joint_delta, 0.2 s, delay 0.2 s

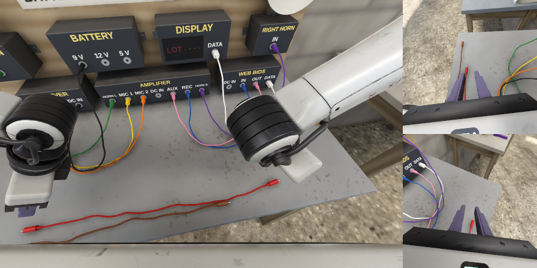R joints 119 18 -117 135 -89 99 -11, 344 -211 133, 33 -56 -76, -86 -50 0, 29. L joints 126 49 -140 140 -83 99 10, 236 369 106, -22 60 -77, 94 35 0, 29. Torso joints 319. Base. Head 0 54. Camera 143 0 479, 59 0 -80, 0 -100 0

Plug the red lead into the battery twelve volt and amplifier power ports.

R452445491473543495623500 L459680499492435588512500
